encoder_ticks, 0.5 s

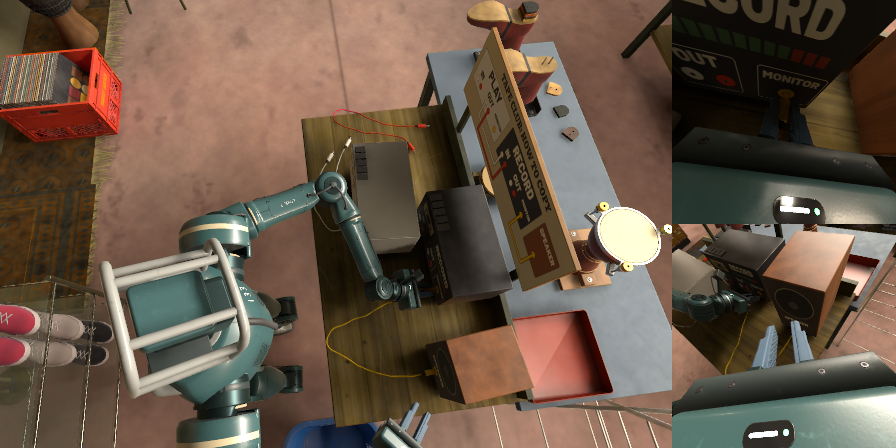R joints 80 81 -64 124 -83 49 2, 466 -231 274, 61 56 -56, 67 -74 0, 21. L joints 80 24 -103 95 -157 68 94, 601 67 56, 80 0 -60, 0 -100 1, 13. Torso joints 450. Base. Camera 293 -109 1215, 5 34 -94, 99 -13 0
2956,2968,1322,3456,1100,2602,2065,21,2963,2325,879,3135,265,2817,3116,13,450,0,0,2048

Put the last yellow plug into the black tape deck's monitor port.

2955,2963,1321,3449,1099,2602,2062,21,2959,2307,884,3070,256,2777,3100,0,450,0,0,2048
